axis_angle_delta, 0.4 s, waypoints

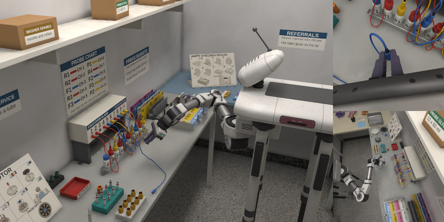R 706 87 1016, 62 20 -76, 55 -80 24, 11. Base. Camera 18 1495 1934, 34 -84 -43, -93 -38 0

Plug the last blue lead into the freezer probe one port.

position: 8.1 12.4 0.9; rotation: 0.65 -0.55 -0.52 28.6; gripper: 0.0
base: 0.0 0.0 0.0
